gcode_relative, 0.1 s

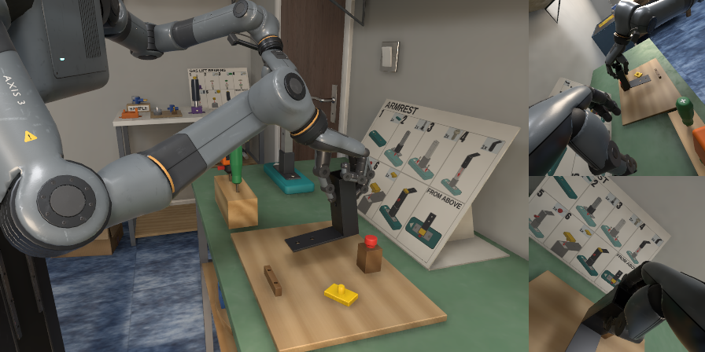R 574 -33 151, 12 2 -99, 96 23 12, 25, tips 16 26 124, 25 67 125, 6 67 124, -13 41 59. L 473 275 267, -4 -5 -100, -49 87 -2, 69, tips 17 -4 123, 27 -89 125, 6 -90 125, -13 -40 66. Camera 405 -678 400, 4 95 -32, 100 -4 -1

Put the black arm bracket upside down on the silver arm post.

T1 G91 G1 X-0.9 Y4.9 Z12.1 A0.9 B-4.0 C0.0 S10.1
T2 G91 G1 X-0.4 Y-10.0 Z21.4 A-0.4 B0.5 C-1.1 S69.5
